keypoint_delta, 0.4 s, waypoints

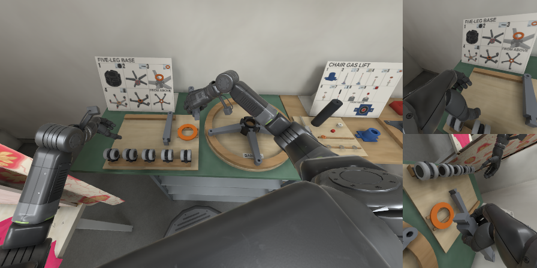R -26 486 489, -12 90 41, -96 0 -28, 27, tips 17 27 124, 20 70 125, 4 68 125, -12 67 122, -28 66 110. L -362 482 359, 35 89 30, 64 0 -77, 60, tips 15 -9 124, 21 -85 126, 4 -84 125, -12 -85 122, -28 -87 109. Base. Head -20 54. Camera 649, 0 81 58, 100 0 0

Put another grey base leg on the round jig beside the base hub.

R607504531472500495503500495t500541481i500474491m501487496r501494498l500500500 L500500500502500497497500504t500500500i500499500m500500500r500500500 B500500500
